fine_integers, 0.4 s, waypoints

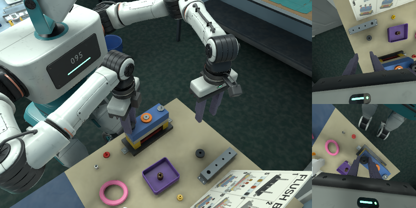R 362 -30 128, 0 0 -100, -29 96 0, 31. L 557 124 155, 0 0 -100, -46 -89 0, 46. Base. Camera 677 -333 745, -37 53 -77, 84 55 -2
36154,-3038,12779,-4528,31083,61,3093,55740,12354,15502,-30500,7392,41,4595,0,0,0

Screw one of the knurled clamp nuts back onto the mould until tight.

36151,-3017,12770,9985,29763,52,2194,55743,12350,15505,-30500,7391,41,4595,-14,-2,0
